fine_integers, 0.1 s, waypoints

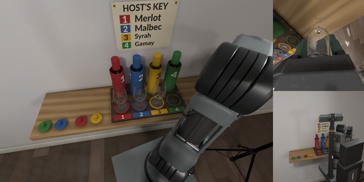R 264 -368 153, 7 -5 -100, -59 -81 0, 63. Base. Camera 11 139 592, 59 -23 -77, -36 -93 0
26402,-36759,15256,29570,-9597,1282,6346,0,0,0

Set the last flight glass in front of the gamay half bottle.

28682,-27288,15861,30203,-7130,2017,5353,-1,0,2
